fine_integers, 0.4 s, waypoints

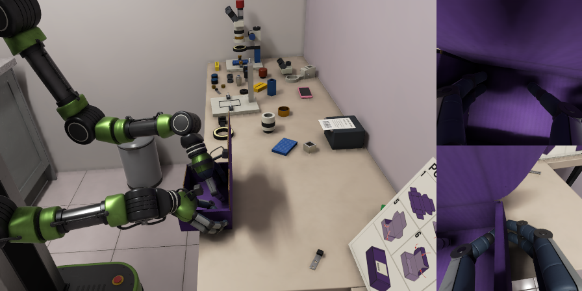R 617 -115 790, 80 -8 -59, -9 -100 1, 4, tips 0 -19 144, 12 2 145, -12 2 145. L 621 42 783, 39 5 -92, 1 -100 -5, 69, tips 0 40 145, 12 -45 147, -12 -47 146. Base. Camera 647 -809 1482, -2 85 -53, 100 -2 -8
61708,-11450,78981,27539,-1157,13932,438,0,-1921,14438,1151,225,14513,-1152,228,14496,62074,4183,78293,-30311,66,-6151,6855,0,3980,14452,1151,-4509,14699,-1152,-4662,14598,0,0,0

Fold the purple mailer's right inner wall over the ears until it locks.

61576,-10961,77247,26561,-1147,15299,0,0,-661,14009,1151,-493,14127,-1151,-642,14090,61673,4302,76977,-30299,72,-5856,7450,0,4583,14545,1152,-4490,14699,-1152,-4576,14682,2,-5,0
